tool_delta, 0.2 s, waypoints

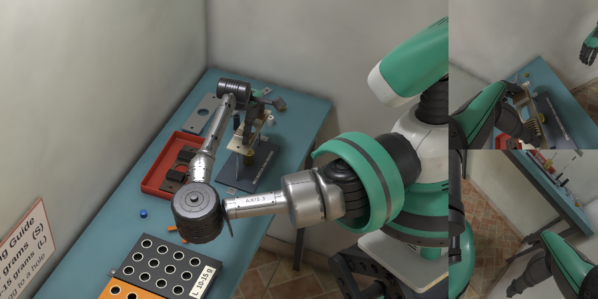R 466 1430 1321, 0 100 1, -99 0 17, 96, tips 15 -12 123, 21 106 124, 4 106 125, -12 107 122, -28 104 102. L 71 1179 1294, 0 100 2, -33 2 -94, 96, tips 15 12 123, 21 -104 125, 4 -104 125, -13 -105 122, -28 -97 106. Base. Camera 2123, 0 70 71, 100 0 0

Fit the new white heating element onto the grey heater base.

R500499501500500501500t500500500m500500500r500500500l500500500 L500500512500500500489t500452502i499525504m500516500r501506501l500499500 B500500500
